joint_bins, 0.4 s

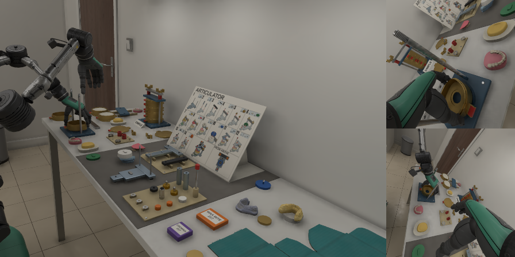R joints 92 71 -40 102 109 -93 -20, 479 -293 273, 2 1 -100, 57 82 1, 96, tips 15 -12 123, 21 106 124, 4 106 125, -13 107 122, -28 104 102. L joints 122 30 -111 114 61 -56 63, 513 -10 43, 6 10 -99, -85 53 0, 88, tips 16 6 124, 24 -99 125, 7 -95 126, -10 -43 56, -22 -42 51. Torso joints 154. Base. Camera 90 -1473 513, 59 75 -31, 80 -60 6

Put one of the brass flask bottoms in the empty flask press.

128 128 128 128 128 128 128 255 128 128 128 128 128 128 128 128 128 128 128 128 128 128 128 125 127 126 126 125 128 130 194 128 128 128 128 128 128 128 128 128 128 128 128 128 128 128 128 128 128 128
